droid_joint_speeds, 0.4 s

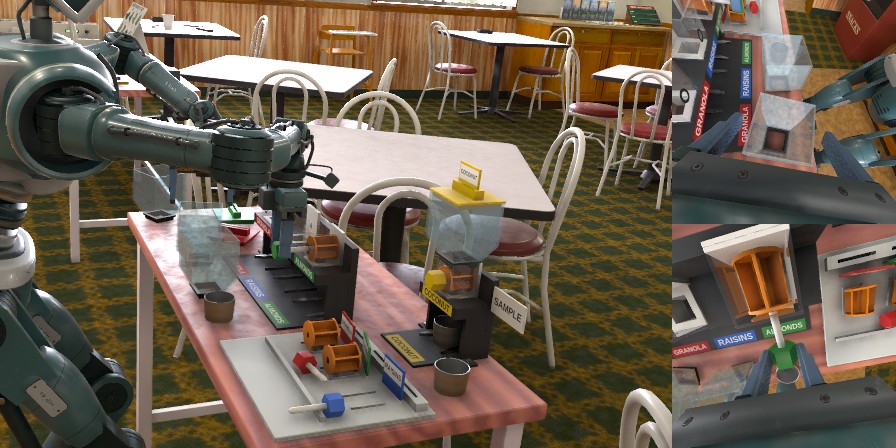R joints 92 51 -97 112 89 -85 60, 421 -206 139, -1 0 -100, 1 -100 0, 34. L joints 98 57 -117 118 -50 45 -71, 349 100 141, -19 -68 -70, -96 27 0, 110. Torso joints 349. Base. Camera -77 -1553 667, 39 87 -31, 92 -38 8

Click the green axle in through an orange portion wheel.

[-0.01, -0.03, 0.01, -0.07, 0.00, 0.00, -0.04, 0.90, -0.21, -0.18, -0.06, -0.07, -0.15, -0.24, 0.01, 0.00, 0.000, 0.000, 0.000, 0.000]
